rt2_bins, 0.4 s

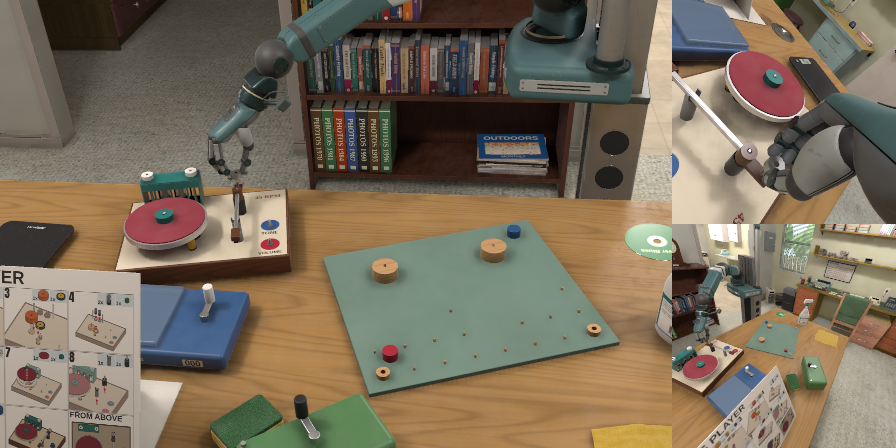R 650 522 130, -6 8 -99, 85 53 -1, 13, tips 14 32 124, 24 59 126, 6 61 125. Base. Camera 50 1767 924, 25 -78 -57, -96 -26 -6

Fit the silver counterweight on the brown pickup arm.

0 128 128 127 128 128 128 255 128 128 128 128 128 128 128 128 128 128 128 128
